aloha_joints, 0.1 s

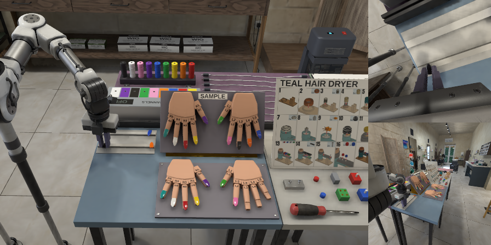R joints -100 100 98 146 -90 -77 -133, 484 131 887, -1 -1 -100, 100 -4 -1, 13. Torso joints 652. Base. Camera 823 -661 1665, -6 77 -64, 100 9 2
[-1.744, 1.752, 1.712, 2.543, -1.565, -1.341, -2.317, 0.11, 0.652, 0.000, 0.000, 0.000]

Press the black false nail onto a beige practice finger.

[-1.752, 1.763, 1.674, 2.546, -1.603, -1.354, -2.310, 0.00, 0.652, 0.000, 0.000, 0.000]
